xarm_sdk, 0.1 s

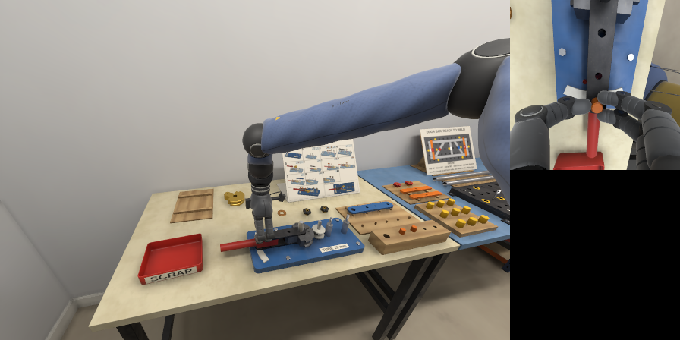R 634 134 79, -6 -3 -100, -89 -46 6, 8, tips 0 -17 158, 15 13 160, -15 14 160. Base. Camera 145 22 585, 86 23 -44, 26 -97 0
arm.set_servo_cartesian([634.5, 134.1, 78.9, 176.5, 0.1, -62.6])
arm.set_gripper_position(43)
arm.move_thumb(0.0, -16.8, 158.0)
arm.move_index(15.2, 13.0, 159.7)
arm.move_middle(-15.2, 13.8, 159.9)
base.move(0.0, 0.0, 0.0)

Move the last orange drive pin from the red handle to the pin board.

arm.set_servo_cartesian([634.4, 133.9, 80.8, 176.5, 0.1, -62.6])
arm.set_gripper_position(23)
arm.move_thumb(0.0, -14.8, 156.8)
arm.move_index(15.2, 12.0, 158.5)
arm.move_middle(-15.2, 12.1, 158.6)
base.move(0.0, -0.1, 0.0)
